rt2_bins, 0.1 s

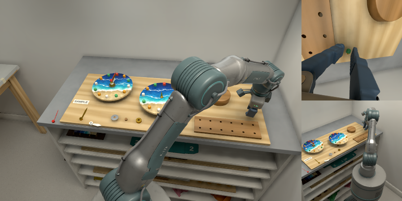R 527 -443 60, 24 -6 -97, 94 -21 25, 22. Base. Camera -201 -171 789, 68 19 -71, 21 -98 -5

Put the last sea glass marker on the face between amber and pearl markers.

0 130 127 122 128 128 129 193 128 128 128
